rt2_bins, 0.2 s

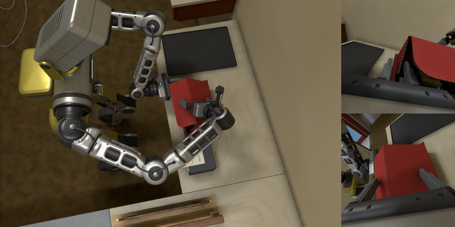R 478 -86 160, -34 61 -71, 92 8 -38, 110. L 448 17 107, 99 11 -11, 11 -99 3, 30. Base. Camera 354 -475 1204, 2 31 -95, 100 -9 -1

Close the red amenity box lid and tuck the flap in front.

0 129 129 128 128 129 129 0 106 133 132 129 148 127 185 128 128 128
